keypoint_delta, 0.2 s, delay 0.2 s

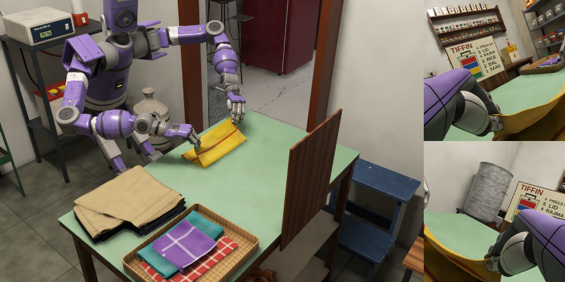R -76 877 1350, 57 81 12, 80 -53 -27, 0, tips 15 43 125, 22 50 126, 3 50 126, -12 47 122. L 79 877 1523, -5 81 -59, -37 53 76, 0, tips 16 -42 125, 22 -51 126, 7 -50 126, -12 -47 121. Base. Camera 1766, -1 54 84, 100 2 0

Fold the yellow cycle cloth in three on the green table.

R481522517507495493507494494t505535480i497478489m502487493 L480521517509498494508496494t503463481i497523489m498512493
